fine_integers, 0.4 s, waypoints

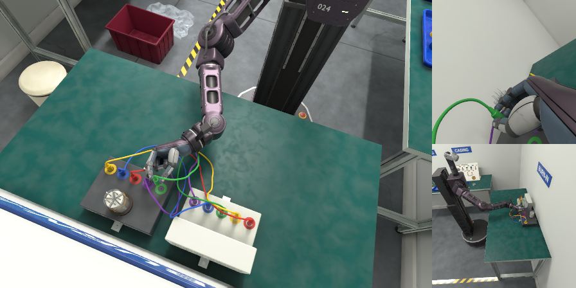R 715 -361 132, 100 0 -6, 0 -100 0, 7, tips 12 29 104, 20 48 105, 4 48 105, -9 36 47, -18 35 43. Base. Camera 876 -210 713, -44 -5 -90, -23 97 6
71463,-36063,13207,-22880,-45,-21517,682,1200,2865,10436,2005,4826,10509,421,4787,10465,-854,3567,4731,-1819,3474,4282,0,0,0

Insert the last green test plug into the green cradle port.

71345,-36099,11696,-22902,-58,-21502,0,1548,5189,9427,1800,3776,10086,428,3621,9873,-882,3505,4712,-1767,3400,4355,24,-24,-1
